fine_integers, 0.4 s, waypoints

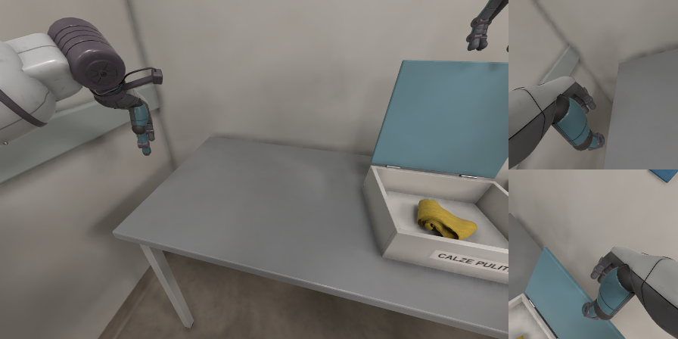R 705 -668 1229, -1 0 -100, 100 -8 -1, 60, tips 21 18 153, 29 98 155, 6 98 154. L 814 195 994, 1 1 -100, -98 -18 -1, 60, tips 21 -17 154, 30 -98 155, 6 -98 154. Base. Head -10 35. Camera 264 -15 1249, 81 -14 -57, -18 -98 0
70464,-66834,122880,-23038,-21352,113,5990,2123,1777,15345,2939,9819,15476,610,9795,15412,81423,19537,99374,-24089,20014,13,6044,2142,-1740,15353,2965,-9804,15468,574,-9843,15436,0,0,0,-1771,6092

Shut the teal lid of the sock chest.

70255,-66669,121473,-23038,-21352,113,5978,2123,1727,15323,2944,9877,15431,607,9782,15411,81426,19542,99367,-24092,20015,11,6034,2140,-1753,15354,2969,-9797,15472,585,-9872,15429,15,11,-1,-1782,6090
